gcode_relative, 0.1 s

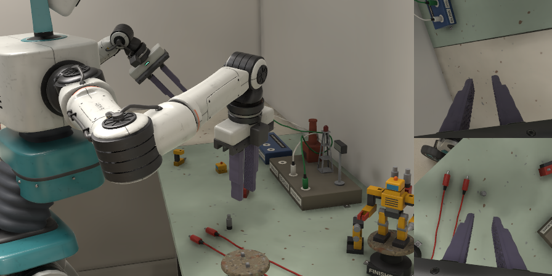R 290 -419 910, 9 18 -98, 97 20 13, 31. L 549 209 955, 59 -22 -77, -66 41 -63, 31. Base. Camera -328 -1183 1348, 54 78 -31, 81 -59 -5

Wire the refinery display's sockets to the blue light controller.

T1 G91 G1 X-11.1 Y3.8 Z-5.4 A4.6 B2.6 C-1.1 S30.8
